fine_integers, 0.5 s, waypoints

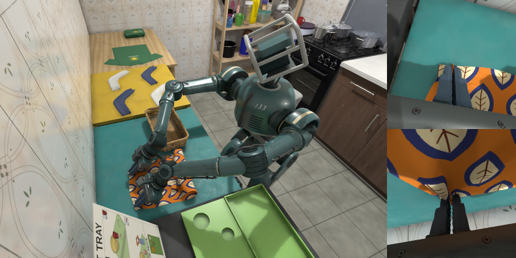R 674 -102 17, 64 -14 -76, 21 98 0, 5. L 699 59 17, 64 -12 -76, -19 -98 0, 2. Base. Camera 741 532 810, -39 -63 -67, -86 51 2
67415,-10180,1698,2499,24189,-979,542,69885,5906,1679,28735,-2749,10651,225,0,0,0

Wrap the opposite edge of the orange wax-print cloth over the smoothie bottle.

65848,-9487,5039,2526,24772,-1014,422,68172,5954,5118,28942,-3137,9840,0,0,-5,-2
